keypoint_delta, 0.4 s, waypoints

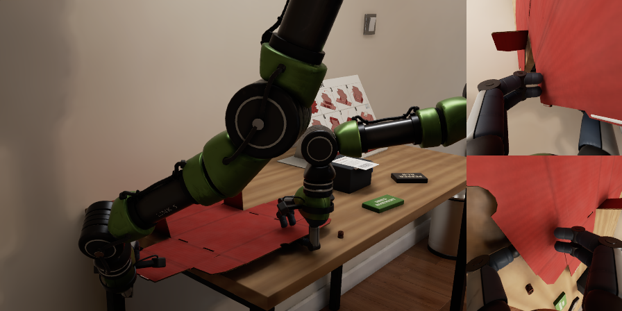R 134 482 1078, -31 80 52, -41 -60 69, 28, tips 0 -24 130, 12 22 131, -12 22 131. L -205 499 969, 0 38 93, 4 93 -37, 4, tips 0 11 129, 12 -10 130, -12 -10 131. Base. Camera 501, 0 27 96, 100 -1 0

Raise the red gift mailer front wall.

R500500500498497503502502497t500501500i500499499m500500500 L500500500501521491499478509t500511500i500488500m500488500
